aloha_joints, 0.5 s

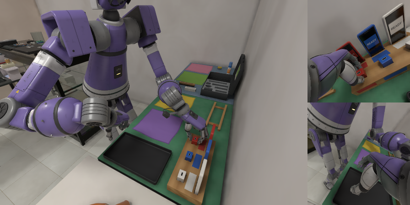R joints 25 54 -18 124 92 -92 -58, 260 -192 917, -17 -4 -99, -25 97 1, 64, tips 15 8 124, 24 86 126, 6 87 125, -10 41 66. L joints 42 9 -44 99 -16 -87 60, 507 41 855, 11 2 -99, -95 -29 -11, 20, tips 16 -29 124, 24 -64 125, 7 -64 125, -10 -43 55. Torso joints 481. Base. Camera 678 -409 1351, -57 61 -55, 74 67 -2
[0.731, 0.158, -0.769, 1.731, -0.271, -1.516, 1.043, 0.21, 0.016, -0.029, 0.124, 0.024, -0.064, 0.125, 0.007, -0.064, 0.125, -0.010, -0.043, 0.055, 0.444, 0.950, -0.321, 2.167, 1.610, -1.603, -1.015, 0.66, 0.015, 0.008, 0.124, 0.024, 0.086, 0.126, 0.006, 0.087, 0.125, -0.010, 0.041, 0.066, 0.481, 0.000, 0.000, 0.000]

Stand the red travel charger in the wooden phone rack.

[0.730, 0.157, -0.769, 1.729, -0.273, -1.513, 1.045, 0.36, 0.016, -0.022, 0.125, 0.024, -0.071, 0.126, 0.007, -0.072, 0.125, -0.010, -0.042, 0.059, 0.444, 0.950, -0.321, 2.167, 1.610, -1.603, -1.016, 0.67, 0.015, 0.008, 0.124, 0.024, 0.086, 0.126, 0.006, 0.087, 0.125, -0.010, 0.041, 0.066, 0.481, 0.000, 0.000, 0.000]
